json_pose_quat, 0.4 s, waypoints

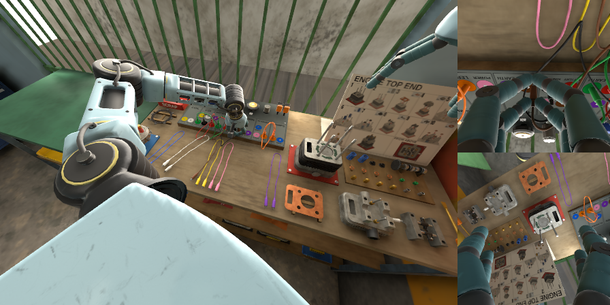R 548 -25 1228, 0 0 -100, 0 100 0, 112, tips 19 -66 131, 19 66 131, -19 66 131, -19 -66 131. L 506 364 885, 30 13 -95, -43 90 -1, 0, tips 19 5 131, 19 -8 130, -19 -10 131, -19 9 131. Base. Head 43 54. Camera 108 52 1400, 43 40 -81, 68 -74 0
{"right": {"position": [0.548, -0.025, 1.228], "rotation": [0.001, 0.000, -1.000, 0.001], "gripper": 0.112, "thumb": [0.019, -0.066, 0.131], "index": [0.019, 0.066, 0.131], "middle": [-0.019, 0.066, 0.131], "ring": [-0.019, -0.066, 0.131]}, "left": {"position": [0.506, 0.364, 0.885], "rotation": [0.162, -0.219, 0.962, 0.030], "gripper": 0.000, "thumb": [0.019, 0.005, 0.131], "index": [0.019, -0.008, 0.130], "middle": [-0.019, -0.010, 0.131], "ring": [-0.019, 0.009, 0.131]}, "base": [0.000, 0.000, 0.000], "head": [0.744, 0.938]}

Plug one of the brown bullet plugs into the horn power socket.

{"right": {"position": [0.547, -0.025, 1.228]}, "left": {"position": [0.505, 0.365, 0.882], "thumb": [0.019, 0.003, 0.130], "index": [0.019, -0.004, 0.129], "middle": [-0.019, -0.004, 0.129], "ring": [-0.019, 0.003, 0.129]}}
